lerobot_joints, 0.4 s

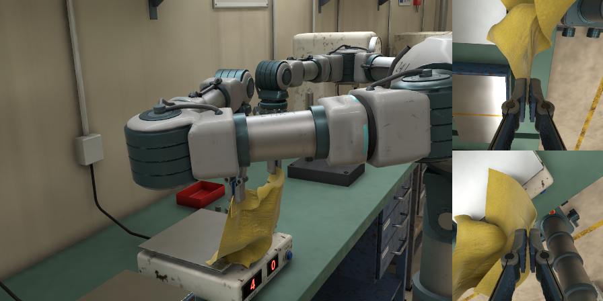R joints 90 32 -88 115 90 -92 120, 404 -77 275, 0 0 -100, -60 -80 -1, 3. L joints 86 41 -82 121 89 -95 -10, 389 125 279, 1 -1 -100, -100 1 -1, 3. Torso joints 508. Base. Camera -74 885 622, 52 -81 -27, -85 -53 -4
{"right_j1.pos": 89.6, "right_j2.pos": 32.0, "right_j3.pos": -87.7, "right_j4.pos": 114.9, "right_j5.pos": 89.9, "right_j6.pos": -91.8, "right_j7.pos": 119.7, "right_grip.pos": 3, "left_j1.pos": 85.5, "left_j2.pos": 40.5, "left_j3.pos": -82.3, "left_j4.pos": 121.5, "left_j5.pos": 88.8, "left_j6.pos": -95.2, "left_j7.pos": -9.8, "left_grip.pos": 3, "t1.pos": 507.8, "forward.pos": 0.0, "left.pos": 0.0, "turn_left.pos": 0.0}

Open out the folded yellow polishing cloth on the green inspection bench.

{"right_j1.pos": 89.0, "right_j2.pos": 35.1, "right_j3.pos": -87.4, "right_j4.pos": 129.0, "right_j5.pos": 90.5, "right_j6.pos": -91.6, "right_j7.pos": 147.9, "right_grip.pos": 0, "left_j1.pos": 84.9, "left_j2.pos": 44.2, "left_j3.pos": -82.2, "left_j4.pos": 133.3, "left_j5.pos": 89.7, "left_j6.pos": -95.2, "left_j7.pos": -1.6, "left_grip.pos": 0, "t1.pos": 509.4, "forward.pos": 0.0, "left.pos": 0.0, "turn_left.pos": 0.0}
